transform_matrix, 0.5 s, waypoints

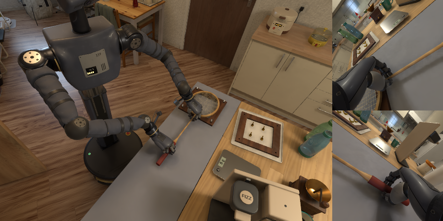R 547 152 28, 22 10 -97, 91 33 24, 21, tips 15 28 124, 24 63 125, 6 63 125, -10 42 56, -22 42 51. L 456 409 29, -1 1 -100, -94 -35 1, 4, tips 15 -37 124, 23 -55 125, 6 -56 125, -10 -42 56, -22 -42 51. Base. Camera 912 -212 967, -49 42 -76, 59 80 7
right matrix: -0.343 0.913 0.220 0.547 0.939 0.329 0.098 0.152 0.017 0.241 -0.970 0.028; gripper: 0.021; thumb: 0.015 0.028 0.124; index: 0.024 0.063 0.125; middle: 0.006 0.063 0.125; ring: -0.010 0.042 0.056; little: -0.022 0.042 0.051
left matrix: 0.345 -0.938 -0.012 0.456 -0.938 -0.345 0.012 0.409 -0.015 0.007 -1.000 0.029; gripper: 0.004; thumb: 0.015 -0.037 0.124; index: 0.023 -0.055 0.125; middle: 0.006 -0.056 0.125; ring: -0.010 -0.042 0.056; little: -0.022 -0.042 0.051
base: 0.000 0.000 0.000

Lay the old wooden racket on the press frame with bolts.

right matrix: -0.344 0.913 0.220 0.547 0.939 0.330 0.098 0.152 0.017 0.240 -0.971 0.022; gripper: 0.006; thumb: 0.016 0.037 0.122; index: 0.023 0.059 0.124; middle: 0.006 0.059 0.124; ring: -0.011 0.042 0.056
left matrix: 0.346 -0.938 -0.011 0.456 -0.938 -0.346 0.012 0.409 -0.015 0.007 -1.000 0.022; gripper: 0.000; thumb: 0.016 -0.046 0.122; index: 0.022 -0.051 0.124; middle: 0.006 -0.051 0.123; little: -0.021 -0.041 0.052
